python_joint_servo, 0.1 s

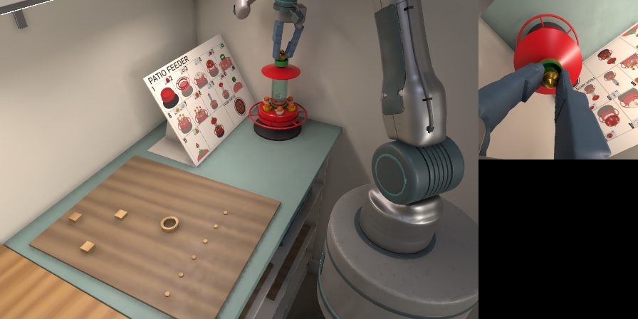R joints 41 25 83 6 71 10, 487 -364 269, 7 7 -99, 79 60 10, 22. Torso joints 180. Base. Camera 64 645 694, 39 -69 -61, -88 -48 -1
arm.servo_j([0.715, 0.442, 1.443, 0.107, 1.248, 0.176])
arm.gripper.move(0.022)
torso.move(0.180)
base.move(0.000, 0.000, 0.000)

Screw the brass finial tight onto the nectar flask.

arm.servo_j([0.706, 0.424, 1.469, 0.081, 1.192, 0.661])
arm.gripper.move(0.013)
